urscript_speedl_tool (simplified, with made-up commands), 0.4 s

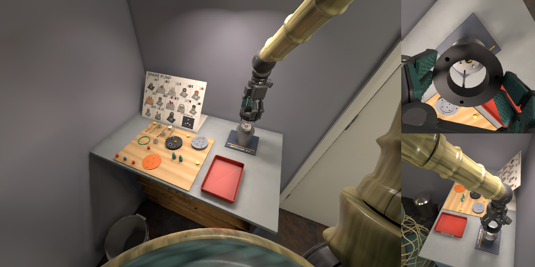R 241 424 614, 0 100 0, 16 0 -99, 94. Base. Head -13 43. Camera 1521, 0 68 73, 100 0 0

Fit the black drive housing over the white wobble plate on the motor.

speedl(in_tool([0.002, 0.002, 0.017, 0.00, 0.00, 0.02]), a=5)
rq_move(58)
set_base([0.000, 0.000, 0.000])
set_head([0.00, 0.00])
